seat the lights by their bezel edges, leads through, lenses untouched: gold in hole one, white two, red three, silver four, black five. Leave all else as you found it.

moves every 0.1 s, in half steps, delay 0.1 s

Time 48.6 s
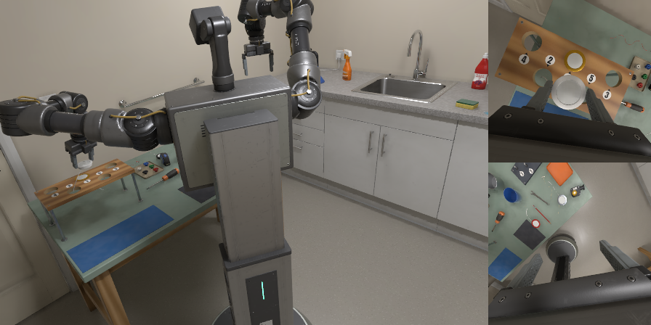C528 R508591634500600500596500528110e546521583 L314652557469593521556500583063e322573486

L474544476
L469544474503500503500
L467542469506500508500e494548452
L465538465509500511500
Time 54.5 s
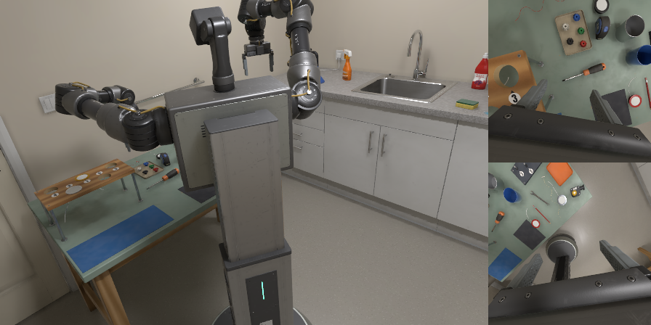C528 R508591634500600500596500528110e546522583 L367661611494595531598500521082e343575540

L605522541497526499500
L608524538497526499500
L608526533498526501500
L610528531498526501500
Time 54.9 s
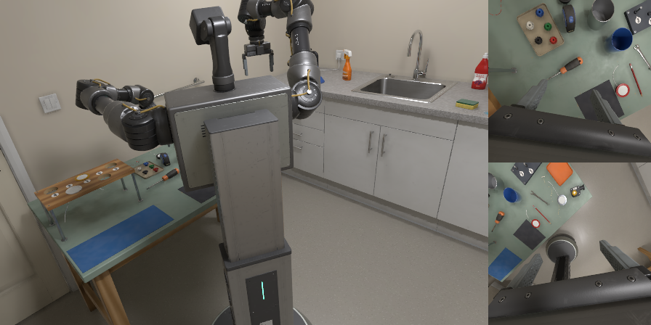C528 R508591634500600500596500528110e546522583 L388666619499596529600500503082e356577553

L612534525497526499500
L609536520499524498500
L609540514500524500500
L608542512498524501500e578524542
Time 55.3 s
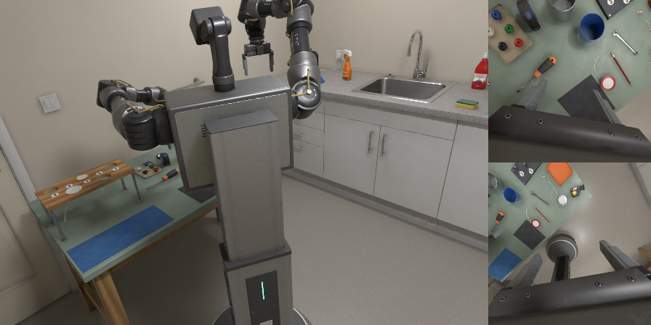C528 R508591634500600500596500528110e546521583 L408673623504596528599500487082e370583563

L606548508498524501500
L602552503498522501500
L600562498498522501500
L592566497500520500500
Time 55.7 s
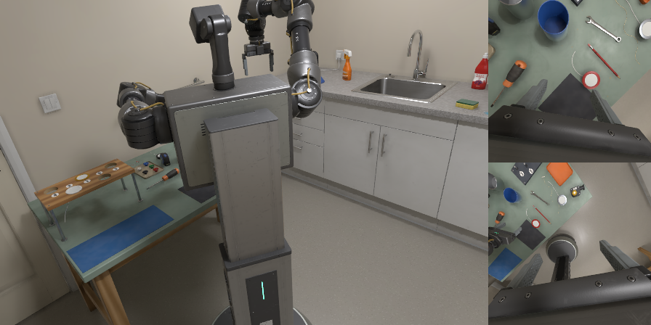C528 R508591634500600500596500528110e546521583 L432684625508597525595500469082e386590570

L581578495499518498500
L567584493500514500500
L545578493500510500500
L527564497500506500500
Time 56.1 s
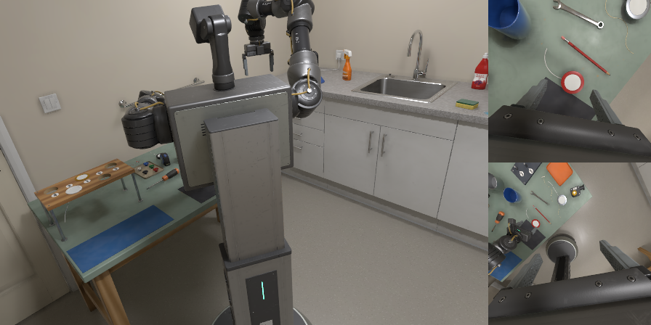C528 R508591634500600500596500528110e546521583 L445699624510597523592500460082e399602572

L509544500
L504524498
L499510498
L500504500
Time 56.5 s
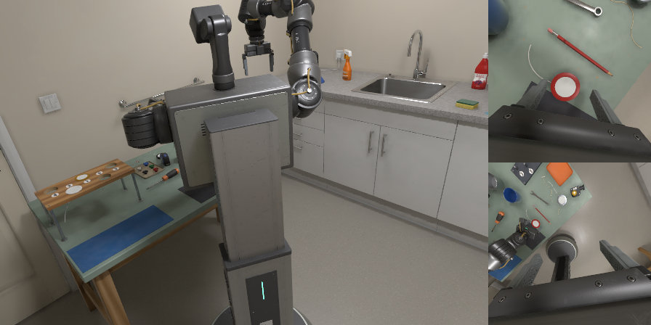C528 R508591634500600500596500528110e546521583 L447707624511597523591500458082e402607572

hold
hold
hold
hold
L495514502
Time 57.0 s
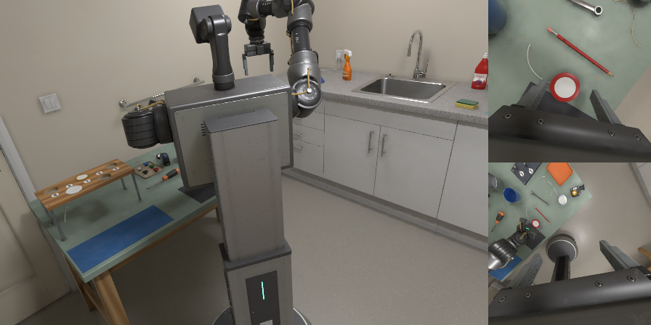C528 R508591634500600500596500528110e546521583 L447707624511597523591500458082e402607572

L489528505502500499494
L491532504
L495524502502500499493
L500514500
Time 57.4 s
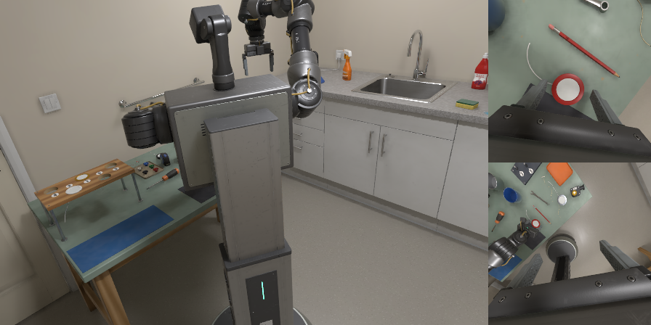C528 R508591634500600500596500528110e546521583 L445713625511597524591500458075e402611571

L502508499
hold
hold
hold
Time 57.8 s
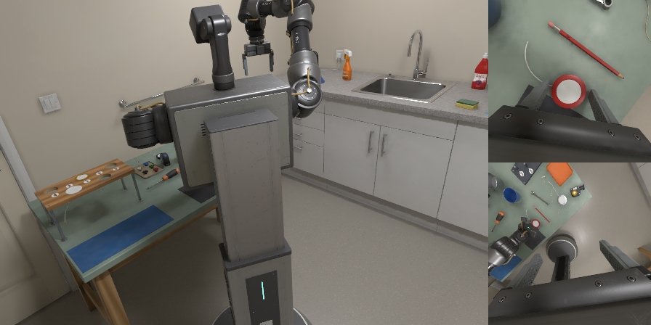C528 R508591634500600500596500528110e546521583 L446714625511596524591500458075e403612571

L498500501500500500477
hold
hold
hold
hold
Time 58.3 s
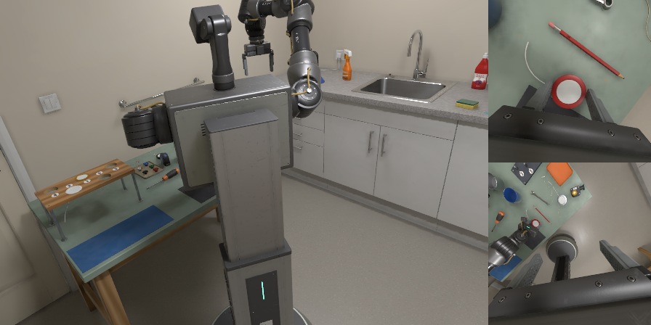C528 R508591634500600500596500528110e546521583 L445714625511596524591500458064e403612571

hold
L502488499
L500470500
L500442500
L499416498
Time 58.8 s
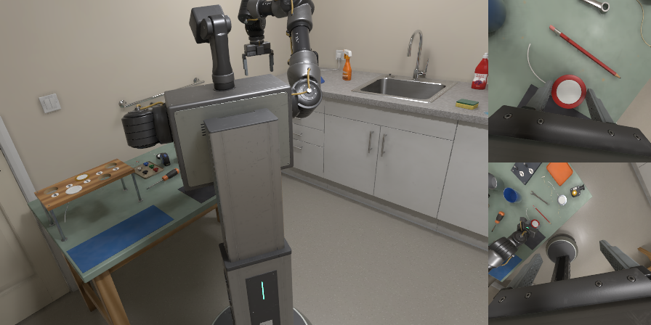C528 R508591635500600500596500528110e546521583 L446708625511596524591500458064e401608571

L496396500e471418508
L491388500
L473392499498498501500
L447402499498496501500
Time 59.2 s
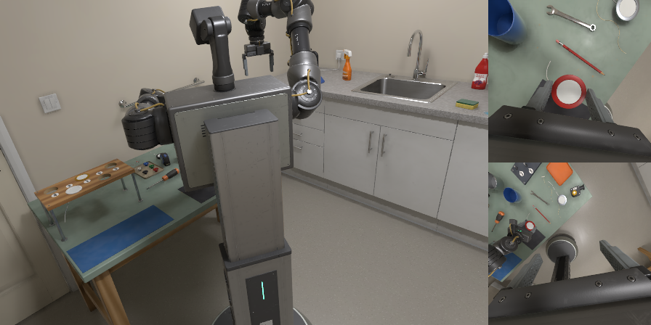C528 R508591634500600500596500528110e546521583 L443687625511596524591500459064e394591572

L423416499498494501500
L410426498498492501500
L404434494500492500500
L401440489500492500500
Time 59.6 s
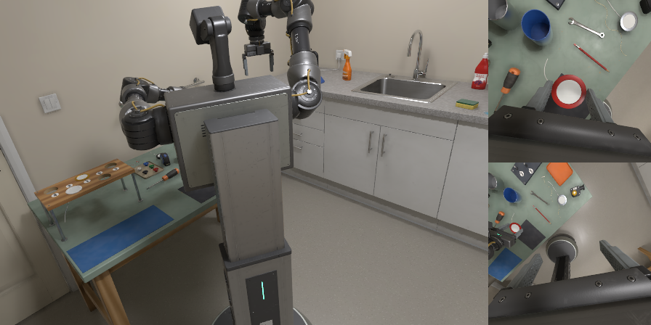C528 R508591634500600500596500528110e546521583 L424670624509596525593500464064e379580567

L400446485500492500500
L399448483498490501500
L397450480498490501500
L397452475500490500500e431462447
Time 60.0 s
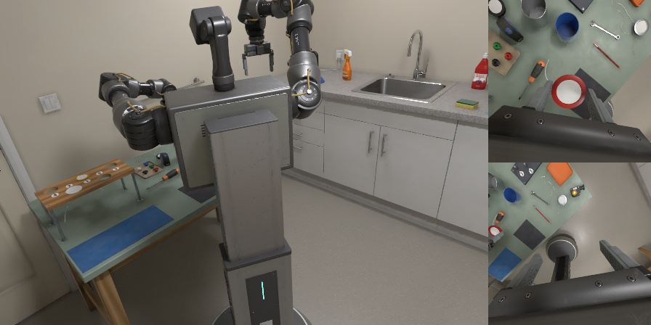C528 R508591634500600500596500528110e546521583 L406660621508597525595500470064e364572558

L398454471500492500500
L398456466500492500500
L400458461497490499500
L398460457498490501500
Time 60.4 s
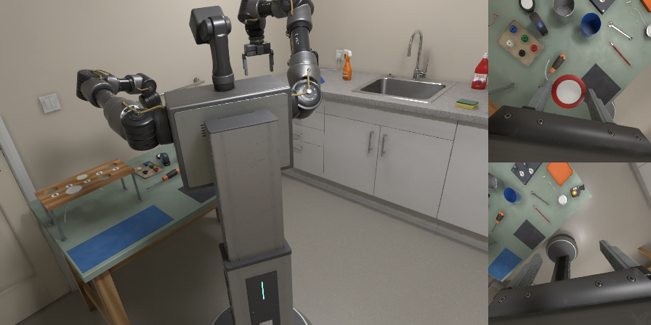C528 R508591634500600500596500528110e546521583 L383650613506597525597500476064e350566546

L401462454500490500500
L401464449500490500500
L402466447500490500500e448484422
L404468441498490501500e455482422
